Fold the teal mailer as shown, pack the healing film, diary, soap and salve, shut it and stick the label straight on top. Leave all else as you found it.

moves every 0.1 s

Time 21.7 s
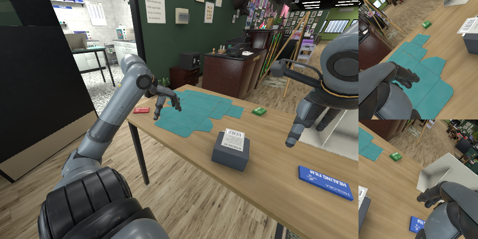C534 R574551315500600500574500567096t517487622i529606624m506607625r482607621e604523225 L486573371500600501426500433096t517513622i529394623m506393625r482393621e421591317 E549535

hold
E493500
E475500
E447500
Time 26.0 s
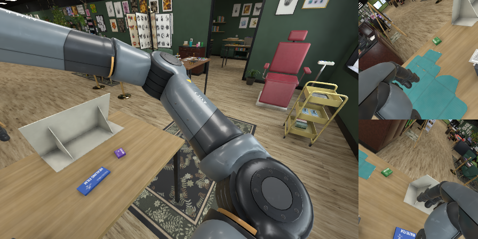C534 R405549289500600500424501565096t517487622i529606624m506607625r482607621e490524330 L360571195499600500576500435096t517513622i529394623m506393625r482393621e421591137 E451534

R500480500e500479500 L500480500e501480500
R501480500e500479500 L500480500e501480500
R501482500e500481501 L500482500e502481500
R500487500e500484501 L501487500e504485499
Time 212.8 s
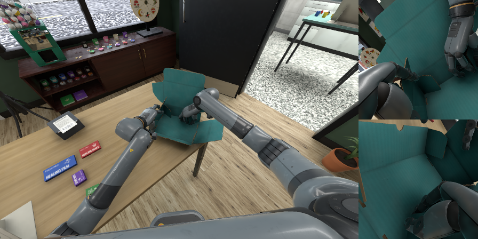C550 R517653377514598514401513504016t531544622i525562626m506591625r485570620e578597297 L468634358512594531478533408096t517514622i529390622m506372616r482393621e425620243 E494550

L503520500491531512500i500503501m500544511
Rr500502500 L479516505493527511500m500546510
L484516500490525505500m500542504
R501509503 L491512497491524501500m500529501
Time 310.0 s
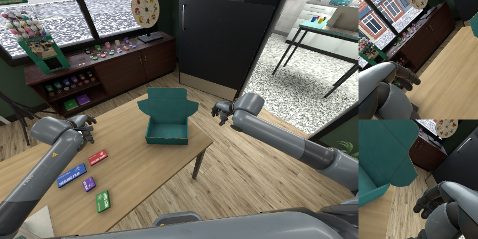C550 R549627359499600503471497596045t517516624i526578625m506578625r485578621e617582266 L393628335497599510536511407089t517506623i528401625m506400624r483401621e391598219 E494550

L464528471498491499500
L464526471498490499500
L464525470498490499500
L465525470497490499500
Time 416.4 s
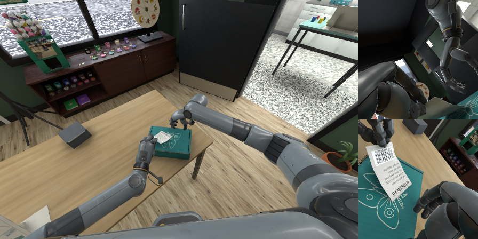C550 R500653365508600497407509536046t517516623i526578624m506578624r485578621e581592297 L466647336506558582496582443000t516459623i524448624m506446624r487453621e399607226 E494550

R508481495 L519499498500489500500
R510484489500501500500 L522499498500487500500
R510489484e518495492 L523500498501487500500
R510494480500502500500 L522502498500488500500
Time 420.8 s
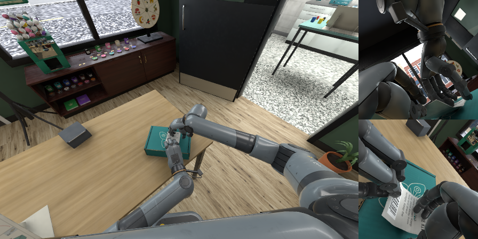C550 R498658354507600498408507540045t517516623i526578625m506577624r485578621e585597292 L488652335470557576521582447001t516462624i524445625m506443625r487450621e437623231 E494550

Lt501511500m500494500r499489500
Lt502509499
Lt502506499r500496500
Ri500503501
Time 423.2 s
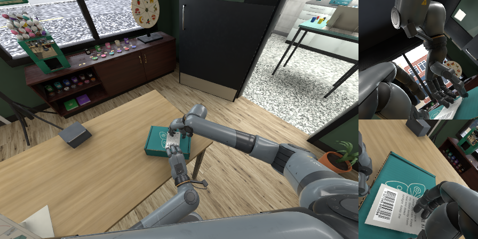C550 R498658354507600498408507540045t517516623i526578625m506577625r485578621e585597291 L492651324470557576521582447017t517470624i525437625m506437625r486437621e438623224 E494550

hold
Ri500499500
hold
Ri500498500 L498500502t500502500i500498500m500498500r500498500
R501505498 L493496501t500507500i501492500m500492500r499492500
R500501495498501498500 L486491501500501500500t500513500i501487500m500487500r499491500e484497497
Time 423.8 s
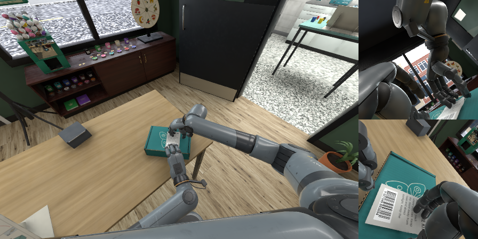C550 R498657354507600498409507540045t517516623i526577625m506579625r485578621e585597291 L490649324470557576521582447026t517474624i525432625m506432625r486432621e436623223 E494550

R495498490499503499500 L474487503499503500500i501489500m500489500r499490500e470494495
R489496487499505499500i500501500 L464485505499507500500t500507500r499492500
R487499487499506499500m500502500 L456487508499511500500
R487504489500506500500m500496499 L451491512499515500500m500499500
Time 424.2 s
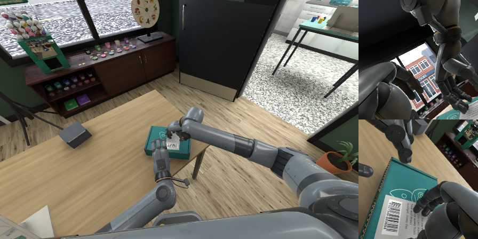C550 R494657348508600496412509547048t517516623i526578625m506584626r485578621e585599289 L474643327480559579514581443044t517483624i526423625m506423625r485422621e419618220 E494550

R492508493500504500500m500494498 L449493515499517500500
R497508497m500494499 L449494516499517500500
R500504498 L450494517499517500500
R501500496m500498500 L449494517498518500500
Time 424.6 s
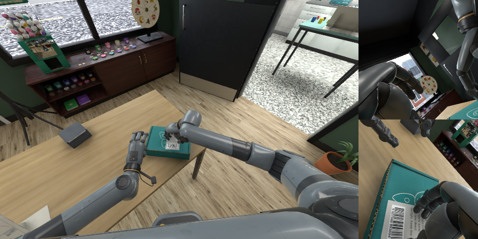C550 R492658347507600496413508549045t517516623i526577625m506577624r485578621e584601288 L453640333502560580498580440045t517484624i526423625m506423625r485422621e394601220 E494550

R501496492m500498500 L450494516498517500500e459450509
R500494488m500499500 L453494515498516500500
R499495482m500501500 L462495512499513500500
R498499479 L473497508499509500500
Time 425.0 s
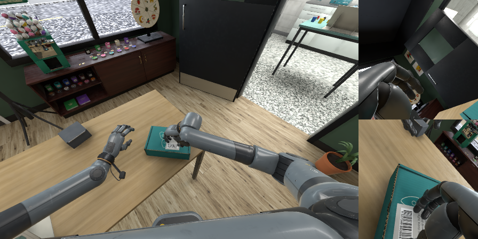C550 R492656340507600496413508549045t517516623i526578625m506577624r485578621e586601285 L435637339519562576485579440045t517484624i526423625m506423625r485422621e380583223 E494550

R499503482 L487499503
R499506487 L496500501
R500508492
R500507497 L500501500500500500500
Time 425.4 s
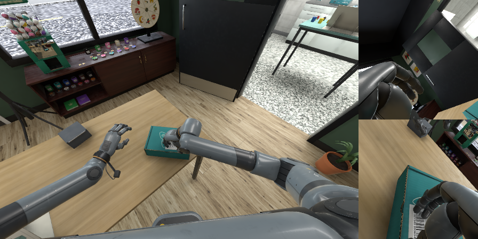C550 R491658336508600496413509549045t517516623i526578625m506578624r485578621e587603282 L433637340521562576483579440045t517484624i526423625m506423625r485422621e379581223 E494550

R501501500
R504497499
R511494499
R517493498
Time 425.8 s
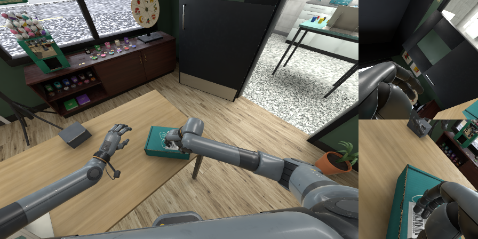C550 R495657335508600496413509549045t517516623i526578625m506578624r485578621e589602281 L433637339521562576483579440045t517484624i526423625m506423625r485422621e379581223 E494550

R520499498
R518505498
R511508499
R504508500 L500500500
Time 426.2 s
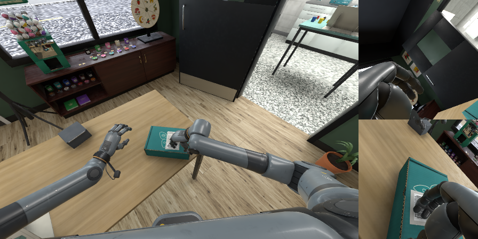C550 R500658335507600496413508549045t517516623i526578625m506577624r485578621e594601279 L433637339521562576483579440045t517484624i526423625m506423625r485422621e379581223 E494550

R501502501
R501498502
R501495507
R501493513
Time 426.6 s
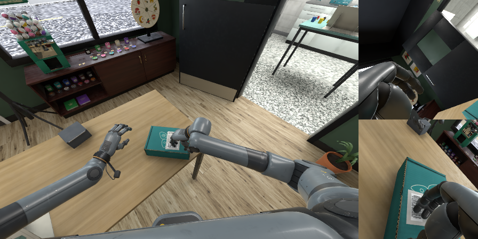C550 R501657337508600496413509549045t517516623i526578625m506578624r485578621e594600279 L433637339521562576483579440045t517484624i526423625m506423625r485422621e379581223 E494550

R502495518
R502499521
R502504518
R502506513
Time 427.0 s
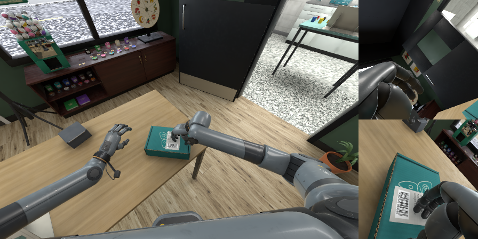C550 R502657345508600496413509549045t517516623i526578625m506578624r485578621e592599284 L433637339521562576483579440045t517484624i526423625m506423625r485422621e379581223 E494550

R501507507
R500506503
R502501501i500501500m500501501
R505495501499501499500
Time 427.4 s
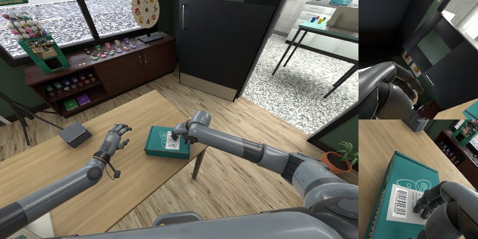C550 R502658346507600496413508549045t517516623i526577625m506577625r485578621e591599285 L433637339521562576483579440045t517484624i526423625m506423625r485422621e379581224 E494550

R510484502499503499500m500501501
R517474503500506500500
R526470502500508500500
R534469503500510500500
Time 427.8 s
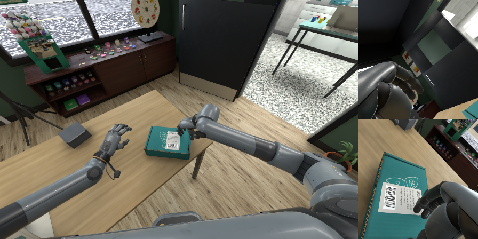C550 R511647347507600495418509557045t517516623i526578625m506578625r485578621e597595283 L433637339521562576483579440045t517484624i526423625m506423625r485422621e379581223 E494550

R540472503500512500500
R542475503500512500500
R543478503499512499500
R541480502499512499500
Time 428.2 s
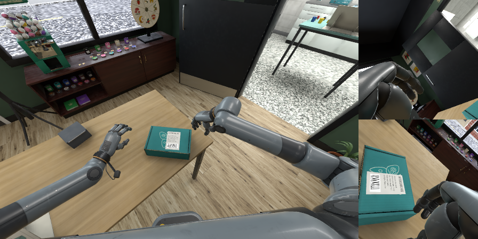C550 R530636349506600494430509571045t517516623i526578625m506578625r485578621e609587275 L433637339521562576483579440045t517484624i526423625m506423625r485422621e379581223 E494550

R532485501500510500500e518481487
R522490501500507500500e512486491
R511494501
hold
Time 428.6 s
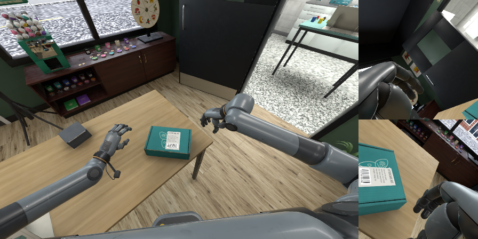C550 R538632349505600493437508577045t517516623i526578625m506578625r485578621e615582271 L433637339521562576483579440045t517484624i526423625m506423625r485422621e379581223 E494550

hold
R500501500
hold
hold
L500499499
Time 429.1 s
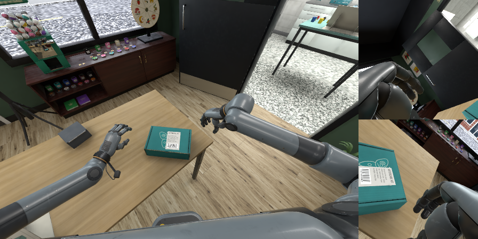C550 R538632349505600493436509577045t517516623i526578625m506578625r485578621e615582271 L433637339521562576483579440045t517484624i526423625m506423625r485422621e379581223 E494550

L501499499
hold
hold
hold
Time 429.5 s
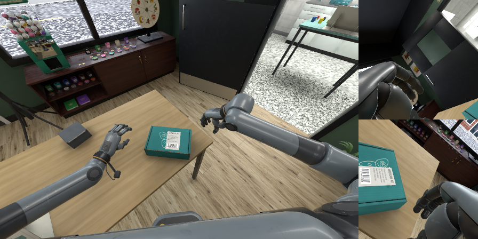C550 R538632349505600493436509577045t517516623i526578625m506578625r485578621e615582271 L433637339521562576483579440045t517484624i526423625m506423625r485422621e379581223 E494550

hold
hold
hold
hold
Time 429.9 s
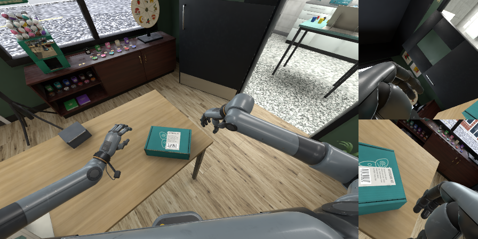C550 R538632349505600493436509577045t517516623i526578625m506578625r485578621e615582271 L433637339521562576483579440045t517484624i526423625m506423625r485422621e379581223 E494550

hold
hold
hold
hold
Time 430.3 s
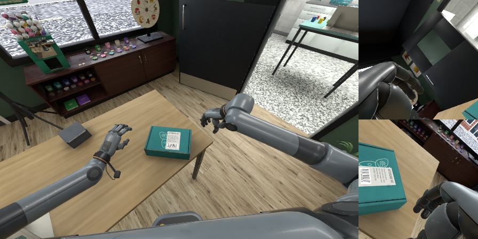C550 R538632349505600493436509577045t517516623i526578625m506578625r485578621e615582271 L433637339521562576483579440045t517484624i526423625m506423625r485422621e379581223 E494550

done
